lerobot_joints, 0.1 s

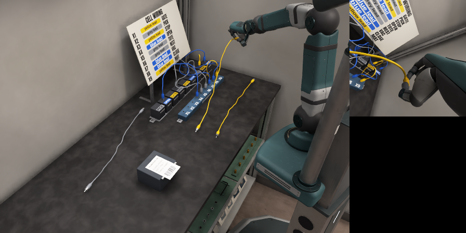R joints 22 7 113 0 -27, 604 -223 320, 29 -42 -86, 95 1 31, 4, tips 18 32 107, 19 56 109, 6 45 63. Torso joints 659. Base. Camera -303 957 1027, 59 -51 -63, -66 -76 0
{"j1.pos": 22.1, "j2.pos": 7.0, "j3.pos": 113.0, "j4.pos": 0.0, "j5.pos": -27.4, "grip.pos": 4, "thumb_x.pos": 18.2, "thumb_y.pos": 32.0, "thumb_z.pos": 107.5, "index_x.pos": 18.8, "index_y.pos": 55.8, "index_z.pos": 108.7, "middle_x.pos": 6.2, "middle_y.pos": 45.3, "middle_z.pos": 62.7, "t1.pos": 659.2, "forward.pos": 0.0, "left.pos": 0.0, "turn_left.pos": 0.0}

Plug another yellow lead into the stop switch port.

{"j1.pos": 20.3, "j2.pos": 0.5, "j3.pos": 111.3, "j4.pos": 7.3, "j5.pos": -16.1, "grip.pos": 0, "thumb_x.pos": 17.9, "thumb_y.pos": 45.0, "thumb_z.pos": 98.4, "index_x.pos": 22.5, "index_y.pos": 37.9, "index_z.pos": 95.7, "middle_x.pos": 6.3, "middle_y.pos": 44.6, "middle_z.pos": 63.4, "t1.pos": 659.2, "forward.pos": 0.1, "left.pos": 0.0, "turn_left.pos": 0.0}
